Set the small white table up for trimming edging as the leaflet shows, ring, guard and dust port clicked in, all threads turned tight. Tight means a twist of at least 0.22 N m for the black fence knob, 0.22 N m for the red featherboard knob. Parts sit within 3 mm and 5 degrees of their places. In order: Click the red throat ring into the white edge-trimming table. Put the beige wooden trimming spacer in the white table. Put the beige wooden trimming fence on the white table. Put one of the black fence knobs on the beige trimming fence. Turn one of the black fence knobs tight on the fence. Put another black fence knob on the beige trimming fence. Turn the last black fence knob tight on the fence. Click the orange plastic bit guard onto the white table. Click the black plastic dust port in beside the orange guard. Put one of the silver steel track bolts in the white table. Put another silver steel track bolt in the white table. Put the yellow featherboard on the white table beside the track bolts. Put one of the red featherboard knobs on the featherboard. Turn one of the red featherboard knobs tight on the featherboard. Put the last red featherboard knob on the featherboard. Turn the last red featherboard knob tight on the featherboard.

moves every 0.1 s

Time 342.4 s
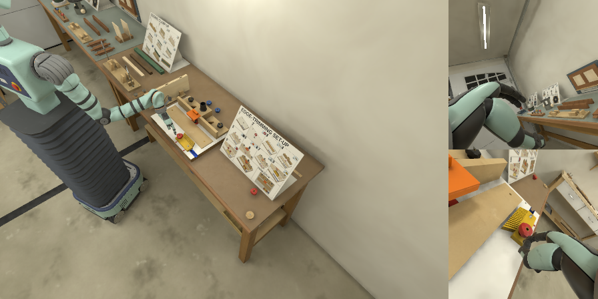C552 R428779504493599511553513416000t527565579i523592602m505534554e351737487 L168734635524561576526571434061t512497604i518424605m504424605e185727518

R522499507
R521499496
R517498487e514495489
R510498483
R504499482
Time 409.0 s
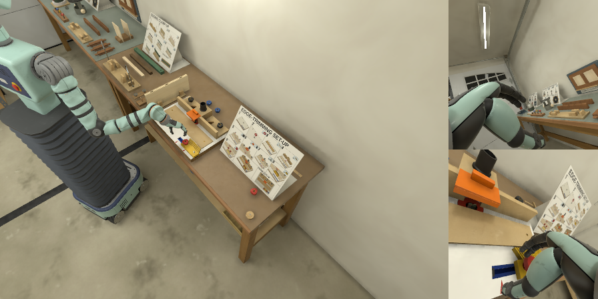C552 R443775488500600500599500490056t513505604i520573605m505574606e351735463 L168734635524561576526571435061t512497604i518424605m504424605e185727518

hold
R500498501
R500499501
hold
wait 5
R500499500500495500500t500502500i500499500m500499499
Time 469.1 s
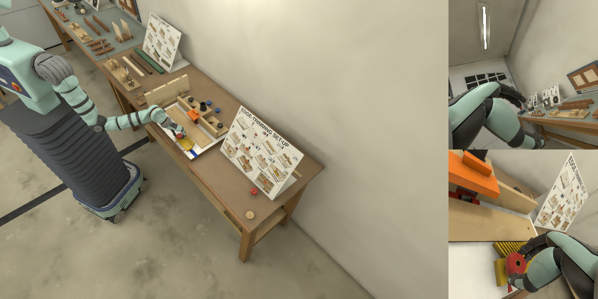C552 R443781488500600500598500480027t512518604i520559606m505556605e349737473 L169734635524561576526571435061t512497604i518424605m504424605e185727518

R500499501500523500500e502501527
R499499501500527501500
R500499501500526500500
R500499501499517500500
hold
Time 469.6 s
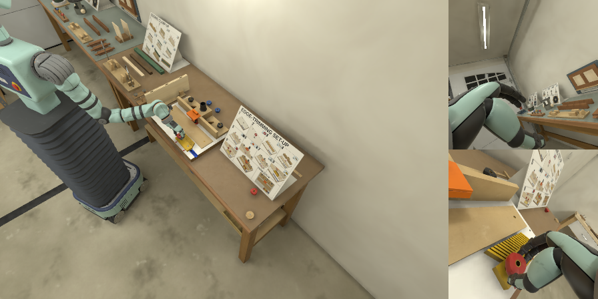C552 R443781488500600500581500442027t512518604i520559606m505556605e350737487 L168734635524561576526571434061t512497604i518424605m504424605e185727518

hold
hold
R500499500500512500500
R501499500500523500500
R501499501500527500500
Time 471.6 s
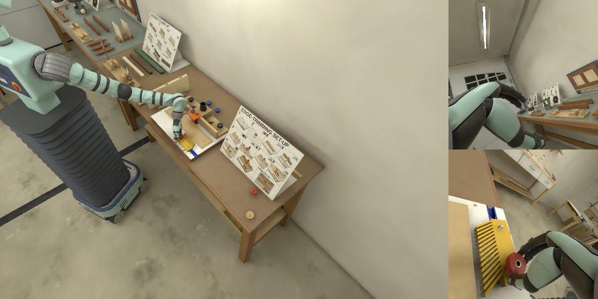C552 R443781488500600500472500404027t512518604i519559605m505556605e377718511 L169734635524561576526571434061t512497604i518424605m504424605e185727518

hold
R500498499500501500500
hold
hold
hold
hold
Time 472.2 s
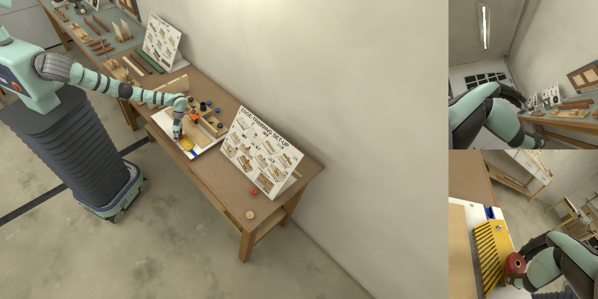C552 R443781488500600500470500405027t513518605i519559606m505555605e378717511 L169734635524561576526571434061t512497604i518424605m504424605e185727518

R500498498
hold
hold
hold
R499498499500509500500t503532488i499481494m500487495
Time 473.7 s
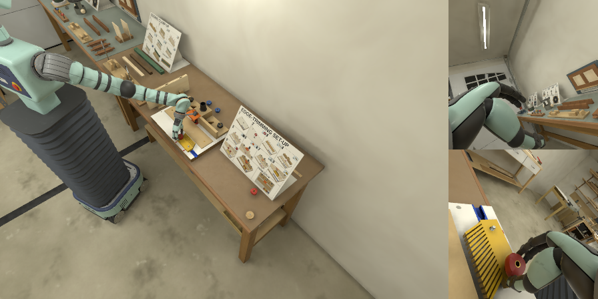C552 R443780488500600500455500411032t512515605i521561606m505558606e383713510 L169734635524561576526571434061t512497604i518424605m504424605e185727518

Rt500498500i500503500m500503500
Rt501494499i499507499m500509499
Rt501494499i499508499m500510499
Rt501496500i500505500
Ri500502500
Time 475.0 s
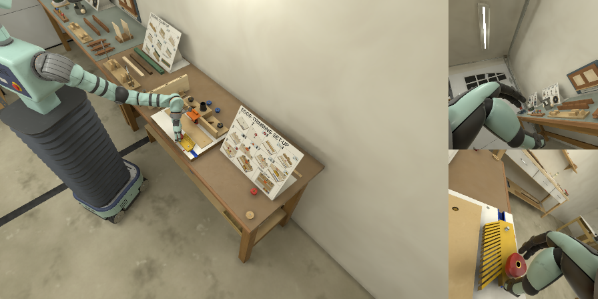C552 R443781487500600500495500400046t513510604i520569605m505568605e368725509 L169734635524561576526571434061t512497604i518424605m504424605e185727518

R499499501500448500500
R500499500500447500500e464525456
R500500500501447500500
R500500499501448500500
R500500499501448499500e487505437
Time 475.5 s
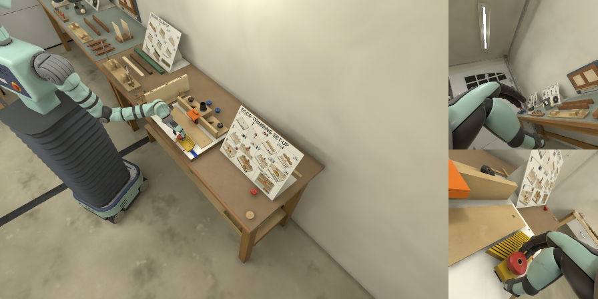C552 R443780488499600499586500449046t513510604i520569605m505568605e350737486 L168734635524561576526571435061t512497604i518424605m504424605e185727518

R500499500501448499500
R500499500501448500500
R500499499502451500500
R500499499502470500500
hold
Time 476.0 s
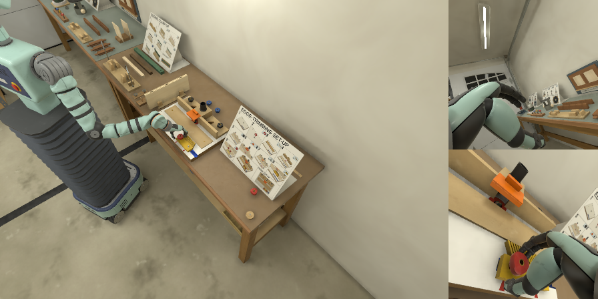C552 R443780488501600499596500530046t513510604i520569605m505568605e352732456 L168734634524561576526571435061t512497604i518424605m504424605e185727518

R500499500501498501500
hold
hold
hold
hold
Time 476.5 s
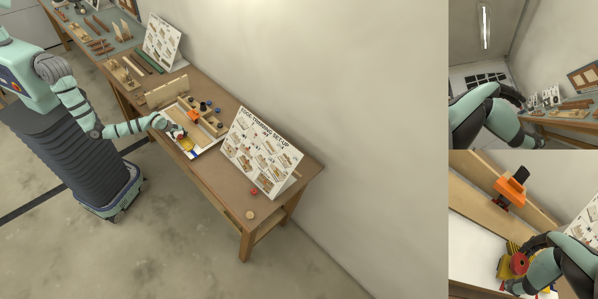C552 R443780487500600500595500531046t513510604i520569605m505568605e353732455 L168734635524561576526571435061t512497604i518424605m504424605e185727518

R501499501
R501500502
hold
hold
hold
Rt500505500i500495500m500495500
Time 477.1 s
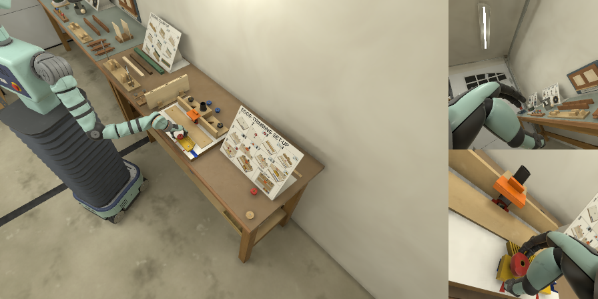C552 R443781488500600500595500531046t513510604i520569605m505568605e353732456 L168734635524561576526571435061t512497604i518424605m504424605e185727518

hold
Rt500505500i500495500
Rt500504500i500495500m501500500
Rt500504500i500495500
Rt500504500i501500500m500501500
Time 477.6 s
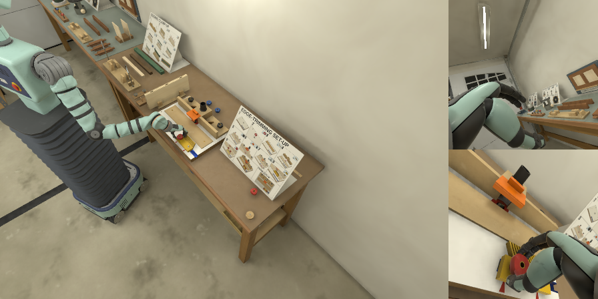C552 R443781488500600500595500531034t513517604i520562605m506565605e353732456 L169734635524561576526571435061t512497604i518424605m504424605e185727518

Rt500504500i500501500
Rt500504500
Rt500504500
Rt500501500
Rt500509498i499494499m500495499
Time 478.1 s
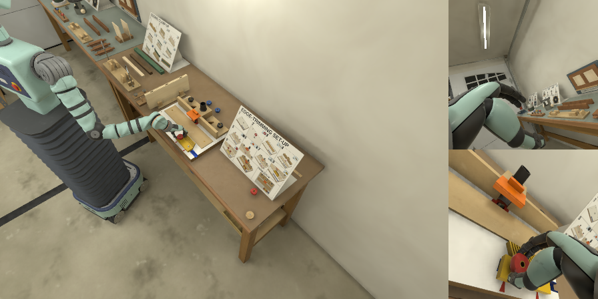C552 R443781488500600500595500531032t513520605i520564605m505566605e353732456 L168734635524561576526571435061t512497604i518424605m504424605e185727518

Rt501517495i499489498m500491498
Rt501517495m500491498
Rt502520493i499489497m500490497
Rt502523492i498487497m500488497
Rt502524491
Rt503525491i498485497m500486496
Rt503526490
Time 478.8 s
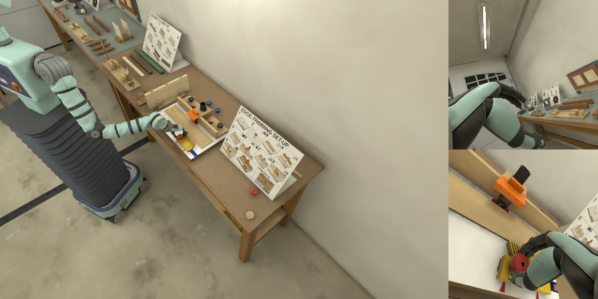C552 R443781488500600500595500531028t513522604i520562605m505564605e353732456 L168734635524561576526571435061t512497604i518424605m504424605e185727518

hold
R500498500500506500500t503528489i498485496m499486496
R500498500500517500500t503528488m499485495
R500499501499525500500t503529488i498484496
R500499501499527500500t504530487i498483495m500484495
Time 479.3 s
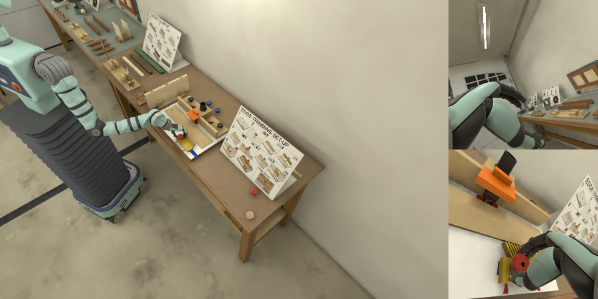C552 R443781488500600500600500510027t513523604i520562605m505564605e351735463 L169734635524561576526571435061t512497604i518424605m504424605e185727518

R499498500499528500500t504533485i498481495m500482494
R499498500499528500500i498481494
R499499500499521500500
R499499500499510500500
hold
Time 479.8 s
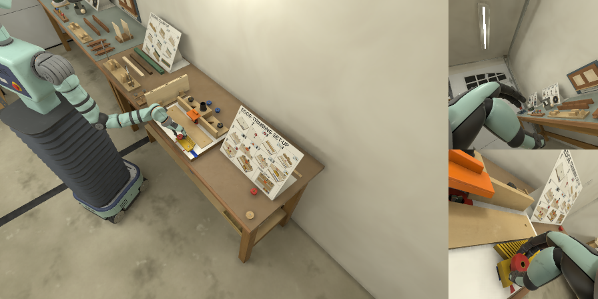C552 R443781488500600500595500470027t513523604i521561605m506564605e349738477 L169734635524561576526571434061t512497604i518424605m504424605e185727518

hold
hold
R499498499500511500500
R499498499500523500500
R499499500500527500500
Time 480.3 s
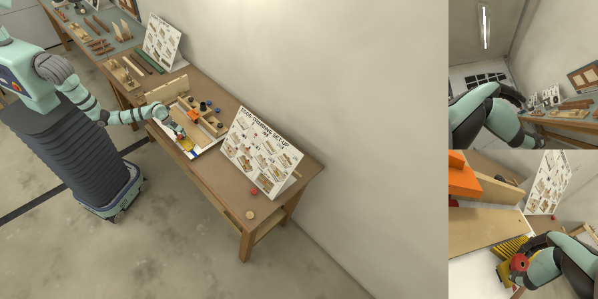C552 R443781488500600500589500454027t513523604i521561605m506564605e350738484 L169734635524561576526571435061t512497604i518424605m504424605e185727518

R499499500499527500500
R498498499499528501500
R498498499500526501500
R498498499499516500500
hold
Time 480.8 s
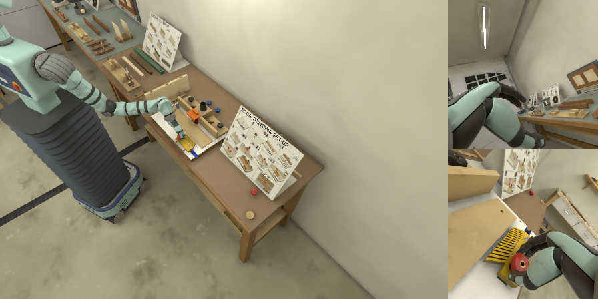C552 R444781488500600500560500420027t514523604i522561605m506564605e355735498 L169734635524561575526571434061t512497604i518424605m504424605e185727518

hold
hold
R498498498500512501500
R498498498500523501500e516490517
R498499499499527500500
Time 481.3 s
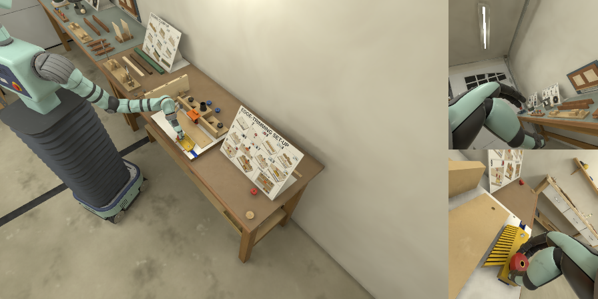C552 R444781488500600500540500408027t514523604i522561605m506564605e358732502 L169734635524561576526571434061t512497604i518424605m504424605e185727518

R498498499499528500500
R497498498500528500500
R497498498500526500500
R497498498499516501500
hold
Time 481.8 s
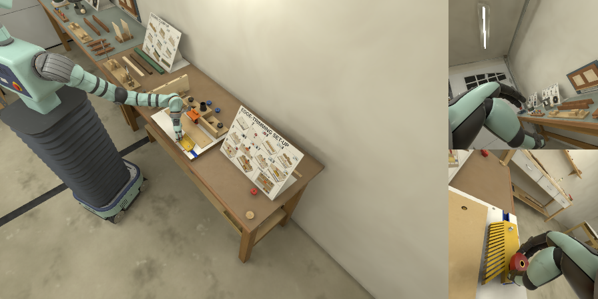C552 R444781489500600500501500400027t515523604i522561605m506563605e369724510 L169734635524561576526571434061t512497604i518424605m504424605e185727518

hold
hold
R497498498500510500500
R497498498500521500500
R497498498499524501500
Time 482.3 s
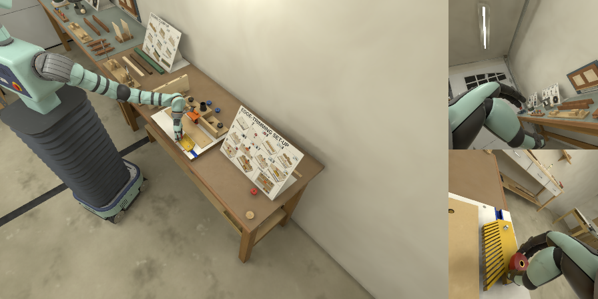C552 R444781489500600501481501402027t516522604i522561605m506563605e374720511 L169734635524561576526571434061t512497604i518424605m504424605e185727518

R497498497499524501500
R496498497499525501500
R496498498500523501500
R496498498500514500500
R496498498
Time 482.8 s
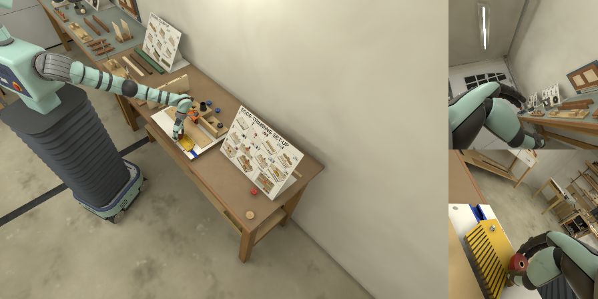C552 R444781488501600500448501415027t516521604i521560605m506562605e386711509 L169734635524561576526571435061t512497604i518424605m504424605e185727518

Rt500534484i497483495m499485494
hold
Rt499527490i497487497m500489496
Rt499510498i499496499m500496499
Rt501500500i500501500m500501500
Rt500499500i501501500
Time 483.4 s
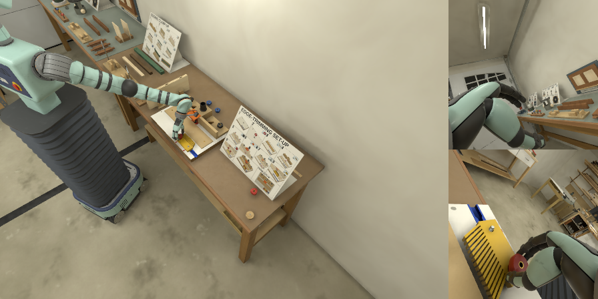C552 R444781488501600500447500415031t516518605i521561605m505562605e386710509 L169734635524561576526571434061t512497604i518424605m504424605e185727518

R498499499500500501500t500500499i501502500m500502500
R499499499t499500500i500503500m500503500
Rt499496500i500506500m500506500
Rt497491500i499507500m500507500
Rt496491499i499504500m500504500
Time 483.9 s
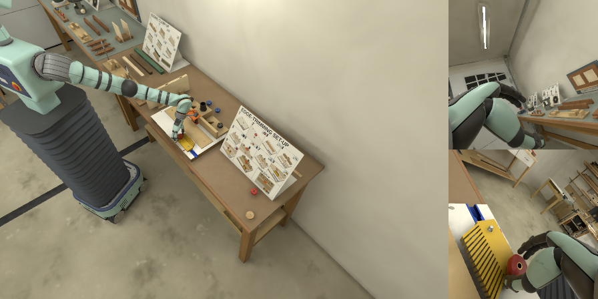C552 R443781488500600500447500415044t515511605i521568605m505569605e386710508 L169734635524561576526571434061t512497604i518424605m504424605e185727518

Rt497495500m500501500
Rt498500500
hold
hold
R500500499500479500500
R500499499500459500500
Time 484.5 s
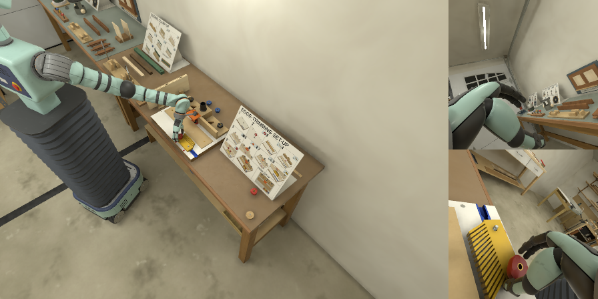C552 R443781488499600500459500409046t513510605i520568605m505569605e383713510 L169734635524561576526571435061t512497604i518424605m504424605e185727518

R499497501500452499500e448542500
R499498501500450499500
R499499501500450500500
R499500500500450500500
R500500500500450499500e466524456
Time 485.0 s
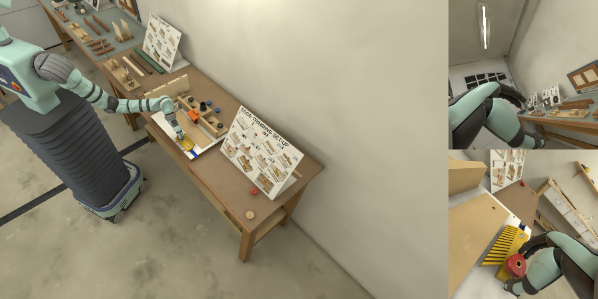C552 R443781488499600500556500417046t513510605i520568605m505569605e358732502 L168734635524561576526571434061t512497604i518424605m504424605e185727518

R500499500500450499500
R500500500501450500500
R500499499501450500500
R500499499501450500500e497498436
R501499500501451500500
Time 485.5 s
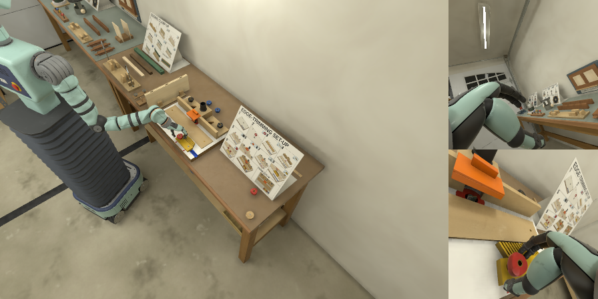C552 R443781488500600498600500496046t513510605i520568605m505569605e349737473 L168734635524561576526571435061t512497604i518424605m504424605e185727518

R500499500502451501500
R500499499502454501500
R500498499502471500500
hold
R500499501501498500500
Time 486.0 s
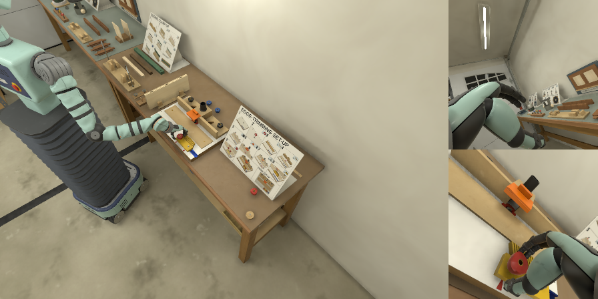C552 R443781488500600500588500547046t513510605i520568605m505569605e355730452 L169734634524561576526571435061t512497604i518424605m504424605e185727518

hold
hold
Rt500503500i500497500m500497500
Rt500505500i500495500m500495500
Rt500505500i500495500m500495500
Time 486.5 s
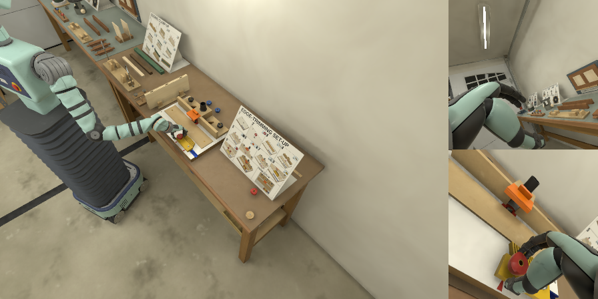C552 R443781488500600500588500547040t513513605i520565605m505566605e355729452 L168734635524561576526571435061t512497604i518424605m504424605e185727518

Rt500505500i500495500m500495500
Rt500504500i500495500m500495500
Rt500504500i500501500m500495500
R500499500t500504500i500501500m500501500
Rt500501500i500499500m500499500
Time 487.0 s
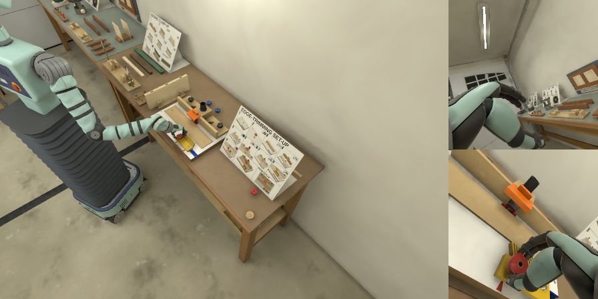C552 R443781488500600500588500547033t513517605i520564605m505563606e355729452 L169734635524561576526571435061t512497604i518424605m504424605e185727518

Rt501513497i499491499m500492498
Rt502526491i498484496m499484494
Rt504535485i498480494m499480492
hold
Rt504534485i497480494
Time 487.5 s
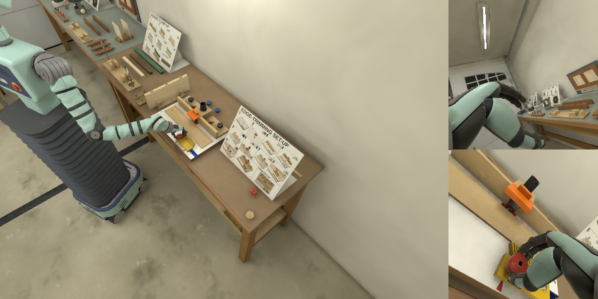C552 R443781488500600500588500547028t513520604i521561605m505560605e355729452 L169734635524561576526571435061t512497604i518424605m504424605e185727518

Ri497480494
Rm500481493
R500498501500502500500
R500498501500511500500
R500499501500522500500
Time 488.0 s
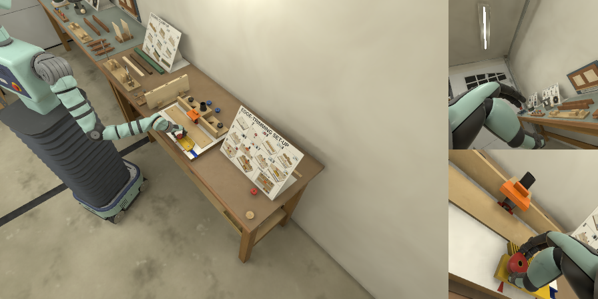C552 R443781488500600500593499537028t512520604i521561605m506560605e354731453 L169734635524561576526571435061t512497604i518424605m504424605e185727518

R499499501500527500500
R499498501499528500500
R500499501499528500500
R500499500499526500500
R500498500499516500500
